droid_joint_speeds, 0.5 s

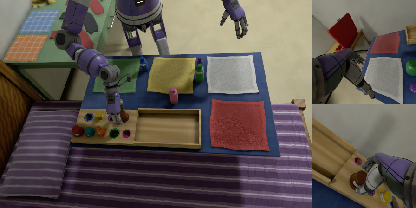R joints 51 44 -53 94 18 -68 66, 532 -254 66, 1 -1 -100, 94 -34 1, 62, tips 15 8 124, 24 86 125, 7 85 125, -10 40 66. L joints 5 51 21 138 39 -95 42, 363 359 242, 0 0 -100, -94 -34 0, 96, tips 15 12 123, 21 -106 124, 4 -106 125, -13 -107 122. Torso joints 497. Base. Camera 1094 -92 992, -52 2 -85, 25 96 -13

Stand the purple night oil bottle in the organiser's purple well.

[0.07, 0.09, 0.05, 0.35, 0.13, -0.24, -0.09, 0.35, 0.000, 0.000, 0.000, 0.000, 0.000, 0.000, 0.000, 0.000, 0.000, 0.000, 0.000, 0.000, 0.00, 0.00, 0.00, 0.00, 0.00, 0.00, 0.00, 0.00, 0.000, 0.000, 0.000, 0.000, 0.000, 0.000, 0.000, 0.000, 0.000, 0.000, 0.000, 0.000, 0.000, 0.000, 0.000, 0.000]
